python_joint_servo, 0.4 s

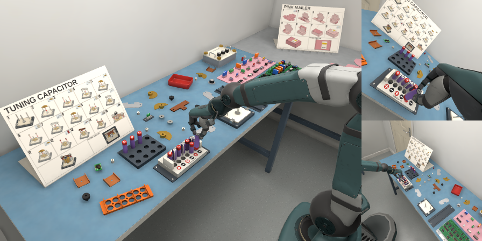R joints 16 0 123 20 0, 516 -115 157, 0 0 -100, 96 -28 0, 7, tips 15 31 124, 15 62 125, 7 44 71. Torso joints 564. Base. Camera 183 582 797, 40 -69 -60, -85 -52 3
arm.servo_j([0.280, 0.004, 2.139, 0.353, 0.004])
arm.gripper.move(0.007)
arm.move_thumb(0.015, 0.031, 0.124)
arm.move_index(0.015, 0.062, 0.125)
arm.move_middle(0.007, 0.044, 0.071)
torso.move(0.564)
base.move(0.000, 0.000, 0.000)

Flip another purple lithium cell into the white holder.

arm.servo_j([0.279, 0.004, 2.139, 0.354, 0.004])
arm.gripper.move(0.000)
arm.move_thumb(0.016, 0.039, 0.122)
arm.move_index(0.016, 0.055, 0.123)
arm.move_middle(0.007, 0.044, 0.068)
